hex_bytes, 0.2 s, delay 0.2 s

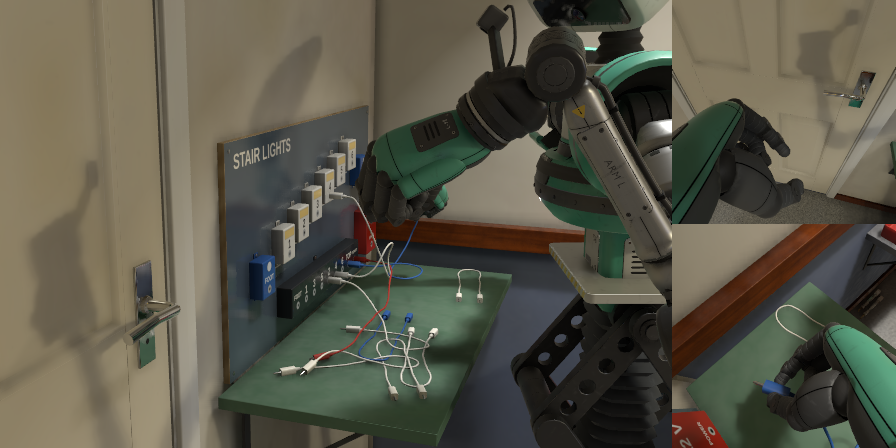R 197 406 1873, -42 75 50, 90 38 19, 1, tips 16 36 124, 17 59 125, 7 45 63, -10 43 56, -22 41 51. L 60 171 791, -11 81 57, 98 -1 20, 14, tips 15 -26 124, 15 -67 125, 6 -43 74, -10 -41 66, -21 -39 60. Base. Camera 1389, 0 23 97, 100 -1 0

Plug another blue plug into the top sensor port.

8827447D2A9F66174DFE6800800800800800800800800800800800800800800800800800800800800800D96800800800800800800800800800800800800800800800800800800
